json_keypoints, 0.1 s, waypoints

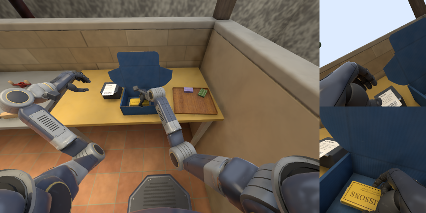R 610 115 38, 0 51 -86, 100 1 0, 33, tips 15 14 125, 15 80 125, 6 45 63, -10 42 56, -22 42 51. L 554 352 232, 52 -31 -80, -81 11 -57, 27, tips 15 -26 125, 21 -67 126, 4 -68 125, -12 -68 122, -28 -70 109. Base. Head -2 50. Camera 110 -2 582, 63 -3 -77, -4 -100 0
{"right": {"points": [610.7, 53.7, 140.8, 583.6, 115.2, 37.9, 636.7, 115.6, 37.9], "thumb": [15.0, 14.2, 124.6], "index": [15.0, 79.9, 125.5], "middle": [6.2, 44.7, 63.0], "ring": [-10.4, 42.3, 55.9], "little": [-22.1, 41.7, 50.6]}, "left": {"points": [492.2, 389.8, 327.7, 535.4, 354.8, 218.8, 573.2, 349.5, 245.6], "thumb": [14.9, -25.7, 124.8], "index": [21.0, -67.2, 125.9], "middle": [4.1, -67.5, 125.2], "ring": [-12.5, -67.7, 121.7], "little": [-27.6, -70.2, 109.4]}, "base": [0.0, 0.0, 0.000], "head": [-0.043, 0.879]}

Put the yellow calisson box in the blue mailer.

{"right": {"points": [610.6, 53.5, 140.5, 590.7, 115.1, 37.6, 629.6, 115.4, 37.6], "thumb": [15.0, 18.2, 124.6], "index": [15.0, 75.9, 125.5], "middle": [6.2, 44.8, 62.9], "ring": [-10.4, 43.3, 55.9], "little": [-21.3, 40.4, 51.5]}, "left": {"points": [491.9, 389.8, 328.0, 535.1, 353.9, 219.4, 572.9, 348.9, 246.1], "thumb": [15.0, -25.8, 124.8], "index": [20.9, -67.2, 125.9], "middle": [4.1, -67.9, 125.4], "ring": [-12.5, -67.6, 121.7], "little": [-27.5, -70.8, 109.4]}, "base": [0.1, -0.9, -0.001], "head": [-0.045, 0.879]}
